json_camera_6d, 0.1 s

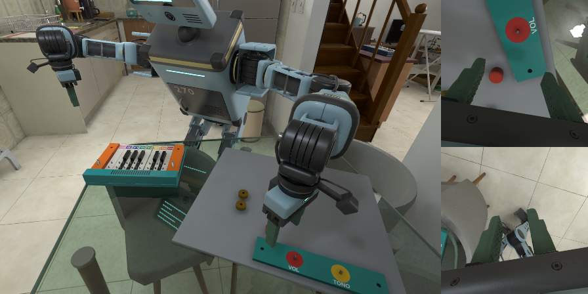R -555 -174 863, -2 83 56, -61 -45 65, 32. L 131 170 472, -2 83 56, -77 34 -54, 71. Base. Camera 479, 2 -83 -55
{"right": {"position": [-0.555, -0.174, 0.863], "rotation": [-0.791, 0.325, -0.519, -0.612, -0.450, 0.650], "gripper": 0.032}, "left": {"position": [0.131, 0.170, 0.472], "rotation": [0.642, 0.438, -0.629, -0.766, 0.342, -0.544], "gripper": 0.071}, "base": [0.000, 0.000, 0.000]}

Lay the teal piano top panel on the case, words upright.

{"right": {"position": [-0.555, -0.174, 0.863], "rotation": [-0.791, 0.326, -0.519, -0.612, -0.451, 0.650], "gripper": 0.032}, "left": {"position": [0.146, 0.176, 0.465], "rotation": [0.732, 0.390, -0.559, -0.681, 0.395, -0.617], "gripper": 0.071}, "base": [0.000, 0.000, 0.000]}
